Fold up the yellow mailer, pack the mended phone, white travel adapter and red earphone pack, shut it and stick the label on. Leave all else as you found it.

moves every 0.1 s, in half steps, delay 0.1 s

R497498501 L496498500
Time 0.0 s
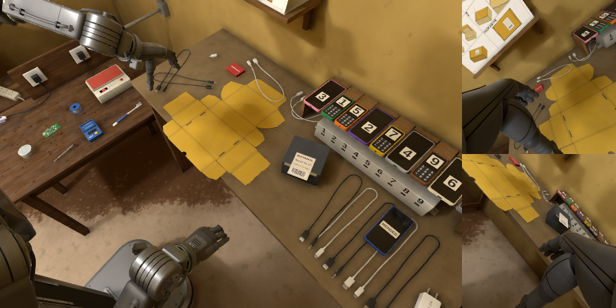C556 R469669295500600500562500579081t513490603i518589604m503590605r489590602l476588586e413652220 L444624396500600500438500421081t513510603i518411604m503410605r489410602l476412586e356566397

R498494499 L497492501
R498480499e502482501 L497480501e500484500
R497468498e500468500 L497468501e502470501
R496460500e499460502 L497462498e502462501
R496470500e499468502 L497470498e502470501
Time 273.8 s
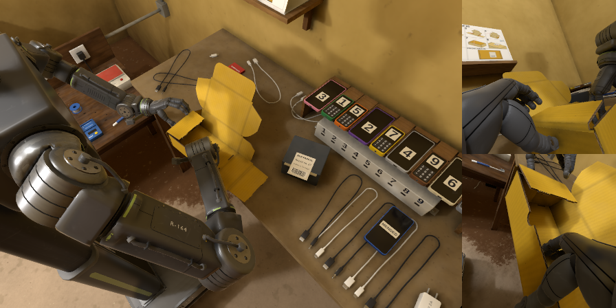C556 R462697369496599486501515599081t513492603i517589604m503591605r489591602l477588586e485639282 L440683409576554463436572474054t512494604i517428605m503427605r490427602l477426592e336633436

Rm502483505 L501508511468460510500
L501508508467460511500
Rt499501500 L501510508465462510500
Rm502483504 L502510510461466512500t501498500
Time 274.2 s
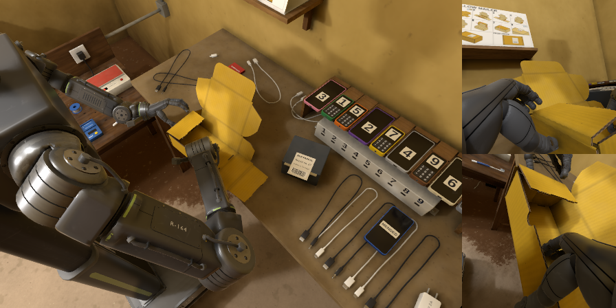C556 R462697369496599485501515599081t513493603i517589604m503591605r489591602l477588586e485639282 L440684411580553470440562449054t511494604i517428605m503427605r490427602l477426592e332637430

L504512511458470512500
Rm502482504 L504512511456474512500t502499500
L504512511456474512500
L502512510456476512500t503499500
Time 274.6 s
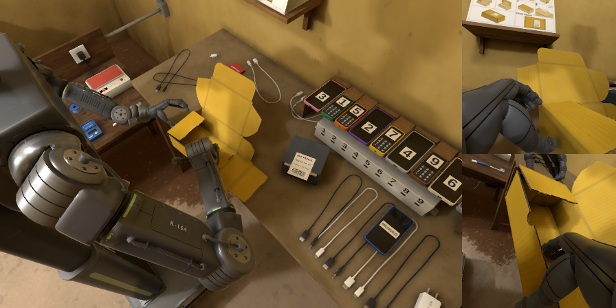C556 R462697369496599485501515599081t513493603i517589604m503591605r489591602l477588586e485639282 L439685413581551472447544428054t511494604i517428605m503427605r490427602l477426592e329639425

L505514509456478512500
Rt500501500m502482505 L508514509456490512500
L514516509454504511500
L517516511455516510500t503499501
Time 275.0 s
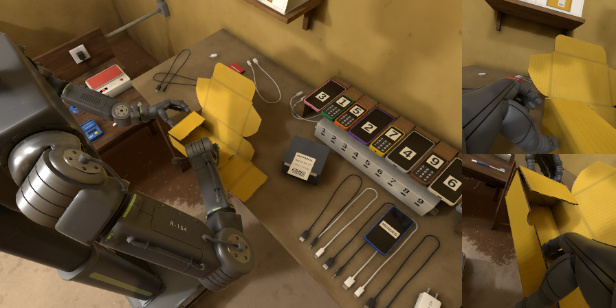C556 R462697369496599485501515599081t513493603i517589604m503591605r489591602l477588586e485639282 L439687415581549467452522415054t512494604i517428605m503427605r490427602l477426592e328640424

Rt499500500m502481505 L518516510458522509500
L514512509471518507500
hold
Rm502481505 L506504502493504502500t502498500
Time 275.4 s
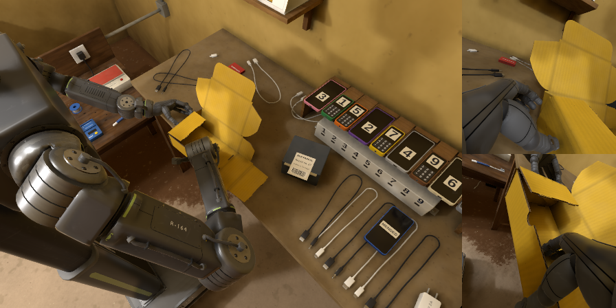C556 R462697369496599485501515599081t513493603i517589604m503591605r489591602l477588586e485639282 L441689415574544449443501418054t513494605i517428605m503427605r490427602l477426592e330639427

hold
Rm502480505
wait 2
Rm502480504
Lt500500499
hold
